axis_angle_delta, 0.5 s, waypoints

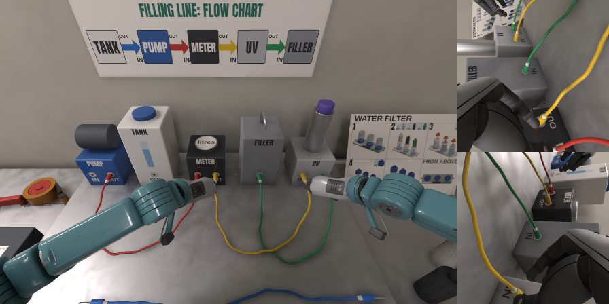R 530 -269 114, 62 -23 -75, 33 94 -1, 13, tips 15 27 124, 15 67 125, 7 43 73. L 524 90 115, 62 27 -74, -39 92 1, 13, tips 15 -27 125, 16 -67 125, 6 -43 74. Base. Head 0 41. Camera 136 0 600, 75 0 -66, 0 -100 0

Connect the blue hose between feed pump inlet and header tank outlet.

right position: -10.9 -1.6 0.1; rotation: -0.03 -0.10 -0.99 33.7; gripper: 1.2; thumb: 0.0 0.0 0.0; index: 0.0 0.0 0.0; middle: 0.0 0.0 0.0
left position: -10.9 8.1 -0.1; rotation: 0.04 -0.09 1.00 33.2; gripper: 1.3; thumb: 0.0 0.0 0.0; index: 0.0 0.0 0.0; middle: 0.0 0.0 0.0
base: 0.0 0.0 0.0
